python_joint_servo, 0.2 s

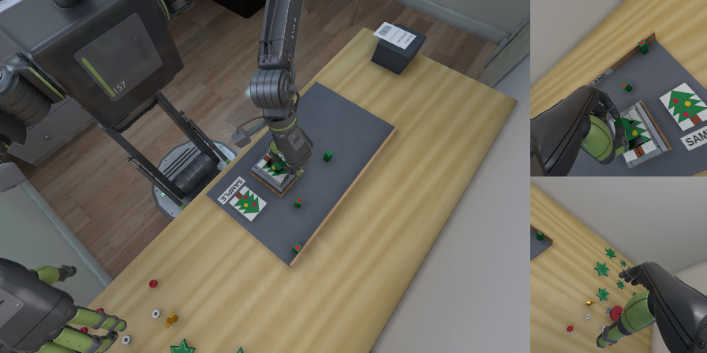R joints 90 64 -52 105 -104 97 -145, 479 -335 274, 0 0 -100, 100 0 0, 96, tips 15 -12 123, 21 106 124, 4 106 125, -13 107 122, -28 104 102. L joints 119 23 -124 96 96 -58 70, 507 76 97, -29 -3 -96, -96 0 29, 4, tips 18 -33 107, 18 -59 109, 6 -45 62, -10 -42 56, -22 -42 51. Torso joints 374. Base. Camera 673 -151 672, -28 28 -92, 77 64 -4
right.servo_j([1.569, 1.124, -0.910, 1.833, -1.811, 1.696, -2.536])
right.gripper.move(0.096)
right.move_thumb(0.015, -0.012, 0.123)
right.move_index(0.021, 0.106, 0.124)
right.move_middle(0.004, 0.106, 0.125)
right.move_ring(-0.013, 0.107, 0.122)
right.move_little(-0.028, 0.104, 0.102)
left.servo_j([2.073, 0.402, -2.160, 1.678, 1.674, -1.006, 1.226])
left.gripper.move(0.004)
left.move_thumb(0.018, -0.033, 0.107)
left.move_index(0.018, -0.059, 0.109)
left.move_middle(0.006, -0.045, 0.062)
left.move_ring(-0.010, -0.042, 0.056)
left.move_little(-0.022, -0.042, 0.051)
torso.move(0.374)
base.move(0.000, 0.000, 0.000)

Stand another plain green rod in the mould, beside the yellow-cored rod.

left.servo_j([2.074, 0.394, -2.166, 1.676, 1.662, -1.007, 1.270])
left.gripper.move(0.000)
left.move_thumb(0.018, -0.038, 0.105)
left.move_index(0.019, -0.054, 0.106)
left.move_middle(0.006, -0.045, 0.063)
